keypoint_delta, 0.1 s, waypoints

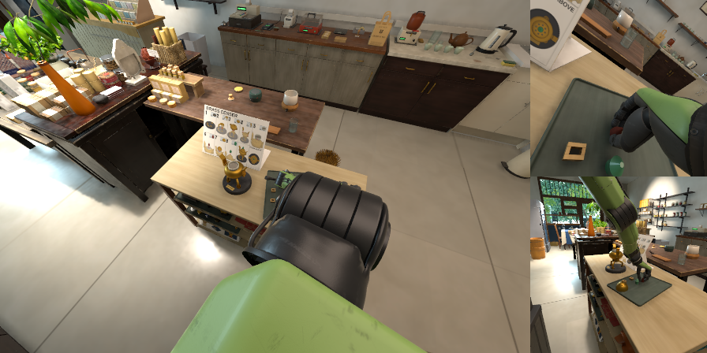R 114 844 554, 0 100 0, 43 0 90, 14, tips 15 30 124, 24 58 125, 6 60 125, -10 40 62. Base. Head -58 54. Camera 866, 0 81 59, 100 0 0

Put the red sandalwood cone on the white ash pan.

R499500499507501514495500490t500504499i499498499m500497499r500501498 B500500500 E501500
